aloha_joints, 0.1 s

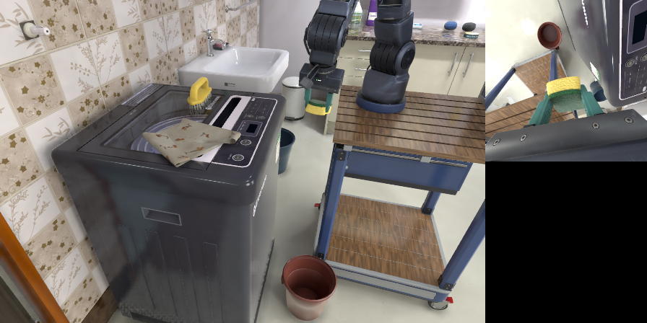R joints -51 20 20 115 -15 63 -3, 373 414 1015, 2 -30 -95, 99 -13 6, 49. Camera 322 1285 1391, 26 -78 -56, -95 -31 -1
[-0.893, 0.349, 0.343, 2.016, -0.257, 1.094, -0.049, 0.45]

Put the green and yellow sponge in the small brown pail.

[-0.945, 0.433, 0.339, 2.089, -0.290, 0.906, 0.065, 0.44]
